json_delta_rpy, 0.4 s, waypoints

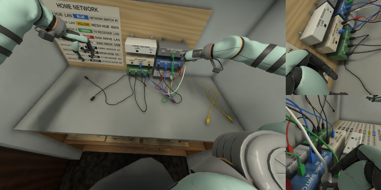R 510 -461 228, 66 -32 -68, 44 90 0, 4, tips 13 27 105, 13 51 106, 6 38 53. L 626 9 252, 0 0 -100, -37 93 0, 16, tips 13 -19 104, 13 -59 105, 5 -36 62. Base. Head -25 40. Camera 174 -37 496, 55 -32 -78, -41 -91 8

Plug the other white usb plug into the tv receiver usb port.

{"right": {"position": {"x": 10.4, "y": -4.9, "z": -0.3}, "rotation": {"roll": 0.7, "pitch": 1.4, "yaw": 1.4}, "grip": 0.00, "thumb": {"thumb_x": 0.7, "thumb_y": 10.1, "thumb_z": -3.4}, "index": {"index_x": 1.7, "index_y": -11.1, "index_z": -3.5}, "middle": {"middle_x": 0.0, "middle_y": 0.0, "middle_z": -0.1}}, "left": {"position": {"x": -0.4, "y": 0.7, "z": 0.3}, "rotation": {"roll": 0.0, "pitch": 0.1, "yaw": 0.0}, "thumb": {"thumb_x": -0.2, "thumb_y": -0.1, "thumb_z": 0.1}, "index": {"index_x": -0.4, "index_y": 0.1, "index_z": -0.1}, "middle": {"middle_x": -0.1, "middle_y": -0.1, "middle_z": 0.2}}, "base": {"forward": -0.2, "left": -0.3, "turn_left": 0.1}, "head": {"pan": 1.0, "tilt": 0.2}}
